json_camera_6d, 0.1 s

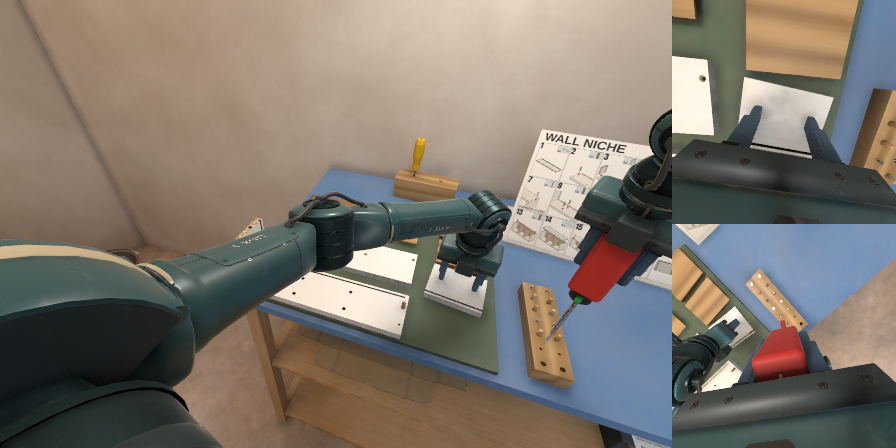R 377 58 427, 15 70 70, 64 47 -61, 42. L 273 123 674, 7 68 73, 89 29 -36, 60. Base. Head 36 38. Camera 1353, 0 -79 -62
{"right": {"position": [0.377, 0.058, 0.427], "rotation": [0.754, -0.540, 0.375, 0.640, 0.471, -0.607], "gripper": 0.042}, "left": {"position": [0.273, 0.123, 0.674], "rotation": [0.459, -0.671, 0.583, 0.885, 0.292, -0.362], "gripper": 0.060}, "base": [0.000, 0.000, 0.000], "head": [0.620, 0.663]}

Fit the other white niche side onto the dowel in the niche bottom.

{"right": {"position": [0.376, 0.057, 0.426], "rotation": [0.754, -0.540, 0.375, 0.640, 0.471, -0.607], "gripper": 0.032}, "left": {"position": [0.268, 0.133, 0.671], "rotation": [0.458, -0.678, 0.576, 0.885, 0.289, -0.364], "gripper": 0.060}, "base": [0.000, 0.000, 0.000], "head": [0.618, 0.664]}
